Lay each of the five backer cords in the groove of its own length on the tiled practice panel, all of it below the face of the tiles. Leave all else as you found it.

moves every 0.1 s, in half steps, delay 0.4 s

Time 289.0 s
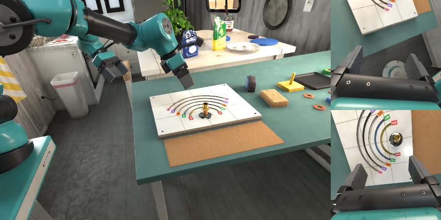C533 R512570404541591508518500402094 L443572435560573467464488407094

hold
hold
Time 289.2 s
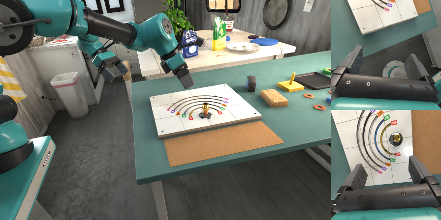C533 R512570404541591508518500402094 L443572435560573467464488407094

done
